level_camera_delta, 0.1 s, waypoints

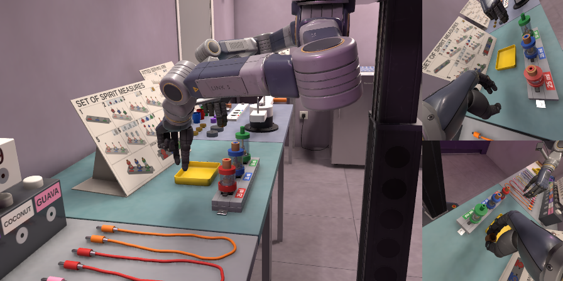R 23 301 1236, 10 99 9, 2 9 -100, 14, tips 15 31 124, 23 58 125, 6 62 125, -10 43 56, -22 42 51. L -80 313 891, 0 100 1, 27 1 -96, 30, tips 15 -24 124, 24 -69 126, 6 -70 125, -10 -40 66, -21 -39 60. Base. Camera 447, -1 28 96, 100 4 0

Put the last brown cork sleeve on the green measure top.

R547469437505501494486t500510498i499497499m500494497r500500500l500500500 L500500499500500500501t500500500i500500500m500500500r500500499l499499499 B500500500
